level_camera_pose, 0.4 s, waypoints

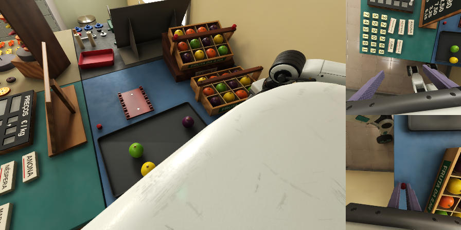R 313 483 337, 17 98 6, -34 0 94, 16. L -381 236 -23, 0 100 0, 74 0 67, 128. Base. Head -42 52. Camera 516, 0 79 62, 100 0 0
R578621334517598506466500594016 L405559244500600500574500567128 B500500500 E500500

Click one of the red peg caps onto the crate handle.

R586602368517598506466500594000 E501500
